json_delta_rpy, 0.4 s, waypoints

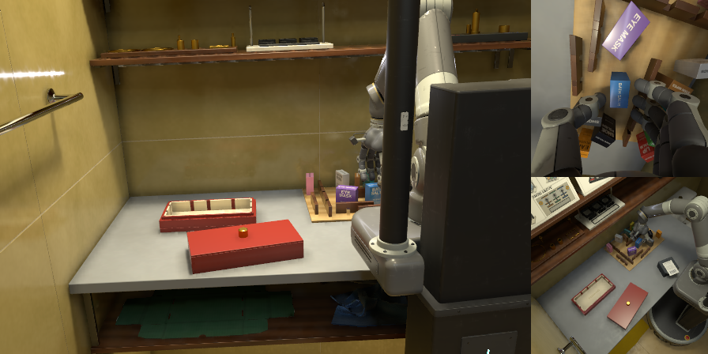R 588 -47 102, 4 1 -100, 100 9 4, 45, tips 0 -35 176, 30 33 178, 0 33 178, -30 33 178. Camera -865 492 606, 95 -11 -31, -13 -99 -4

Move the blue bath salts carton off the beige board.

{"arm": {"position": {"x": 0.1, "y": -0.6, "z": -23.6}, "rotation": {"roll": -0.4, "pitch": -0.3, "yaw": 0.0}, "grip": 0.23, "thumb": {"thumb_x": 0.0, "thumb_y": 4.0, "thumb_z": 0.0}, "index": {"index_x": 0.0, "index_y": -5.0, "index_z": 0.0}, "middle": {"middle_x": 0.0, "middle_y": -5.0, "middle_z": 0.0}, "ring": {"ring_x": 0.0, "ring_y": -5.0, "ring_z": 0.0}}}
